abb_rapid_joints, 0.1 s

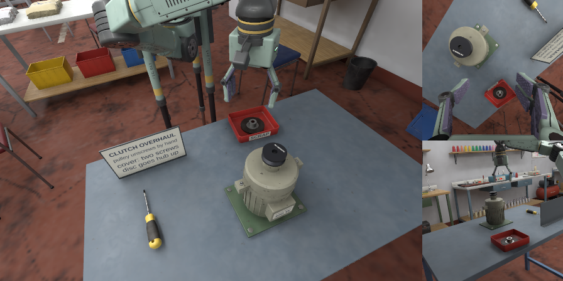R joints 42 120 -75 85 -60 106 96, 713 69 329, 0 0 -100, -70 -71 0, 90. Torso joints 616. Base. Camera 1074 -124 628, -66 16 -74, 32 95 -8
MoveAbsJ [42.0,119.7,-74.6,85.4,-60.2,105.5,96.4], vmax, fine, tool0;
g_MoveTo 89.7;
Set_torso [616.1];
Set_base [0.0,0.0,0.0];

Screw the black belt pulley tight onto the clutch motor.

Stop;
